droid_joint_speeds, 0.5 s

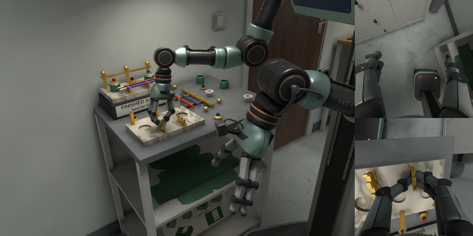R joints 13 4 84 15 -89 -21, 525 -217 58, 14 19 -97, 92 34 20, 2, tips 0 -10 145, 12 9 146, -12 10 146. L joints -13 1 125 1 -87 91, 431 241 141, 42 0 -91, 0 -100 0, 126, tips 0 75 145, 12 -74 147, -12 -74 147. Torso joints 882. Base. Camera 584 670 534, -12 -88 -46, -98 16 -6

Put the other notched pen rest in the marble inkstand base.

[0.18, -0.14, -0.24, -0.37, -0.15, -0.02, 1.00, 0.000, 0.000, 0.000, 0.000, 0.000, 0.000, 0.000, 0.000, 0.000, 0.00, 0.00, 0.00, 0.00, 0.00, 0.00, 0.00, 0.000, 0.000, 0.000, 0.000, 0.000, 0.000, 0.000, 0.000, 0.000, 0.000, 0.000, 0.000, 0.000]
